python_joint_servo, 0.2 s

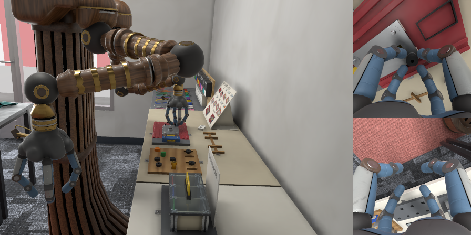R joints 37 87 103 122 100 81 0, 48 -720 199, 0 0 -100, 94 34 0, 60, tips 0 -40 179, 40 0 179, 0 40 179, -40 0 179. L joints 101 39 -107 129 -141 110 129, 439 357 62, 0 0 -100, -22 98 0, 38, tips 0 29 179, 29 0 179, 0 -29 179, -29 0 179. Torso joints 463. Base. Camera 349 -1459 644, 5 96 -29, 100 -3 5
right.servo_j([0.646, 1.512, 1.798, 2.124, 1.743, 1.414, 0.001])
right.gripper.move(0.060)
right.move_thumb(0.000, -0.040, 0.179)
right.move_index(0.040, 0.000, 0.179)
right.move_middle(0.000, 0.040, 0.179)
right.move_ring(-0.040, 0.000, 0.179)
left.servo_j([1.758, 0.679, -1.876, 2.246, -2.453, 1.913, 2.258])
left.gripper.move(0.038)
left.move_thumb(0.000, 0.029, 0.179)
left.move_index(0.029, 0.000, 0.179)
left.move_middle(0.000, -0.029, 0.179)
left.move_ring(-0.029, 0.000, 0.179)
torso.move(0.463)
base.move(0.000, 0.000, 0.000)

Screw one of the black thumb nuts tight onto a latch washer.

right.move_thumb(0.000, -0.039, 0.179)
left.servo_j([1.745, 0.709, -1.887, 2.242, -2.435, 1.887, 2.266])
left.gripper.move(0.029)
left.move_thumb(0.000, 0.024, 0.179)
left.move_index(0.024, 0.000, 0.179)
left.move_middle(0.000, -0.024, 0.179)
left.move_ring(-0.025, 0.000, 0.179)
